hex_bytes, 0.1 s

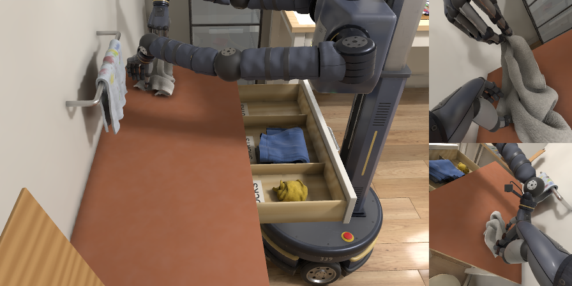R -186 690 1435, 0 100 0, -6 0 -100, 0, tips 14 43 124, 22 47 125, 4 53 127, -13 47 122, -27 49 109. L -260 778 1314, -12 99 -2, 44 4 -90, 42, tips 15 -18 124, 21 -75 126, 4 -75 125, -12 -76 122, -27 -78 109. Base. Camera 1550, 0 63 77, 100 0 0

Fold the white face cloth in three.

800800800800800800FFF8008008008008008008008008008008008008008008007FF80181B8008008008F2800800800800800800800800800800800800800800800800800800
